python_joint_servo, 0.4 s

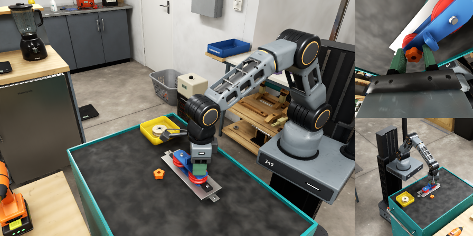R joints 14 26 89 0 64 -150, 537 -115 72, 0 0 -100, -69 -72 0, 40. Torso joints 503. Base. Camera 975 249 598, -59 -61 -54, -72 69 0
arm.servo_j([0.236, 0.456, 1.558, -0.001, 1.125, -2.614])
arm.gripper.move(0.040)
torso.move(0.503)
base.move(0.000, 0.000, 0.000)

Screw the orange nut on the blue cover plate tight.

arm.servo_j([0.237, 0.456, 1.560, 0.000, 1.124, -2.921])
arm.gripper.move(0.000)
